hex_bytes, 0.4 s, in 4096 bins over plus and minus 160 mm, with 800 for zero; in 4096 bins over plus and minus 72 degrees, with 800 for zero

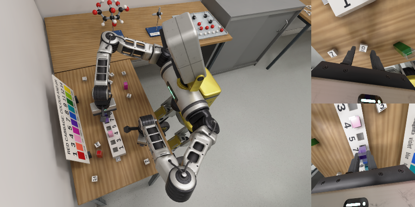R -148 860 440, 0 100 0, -92 0 -38, 21. L 54 903 337, 0 100 0, 18 0 98, 44. Base. Camera 950, 11 84 53, 99 -13 0

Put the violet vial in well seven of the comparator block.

7F47FF8328027FF7F9D6E80080080080080080098A800800800
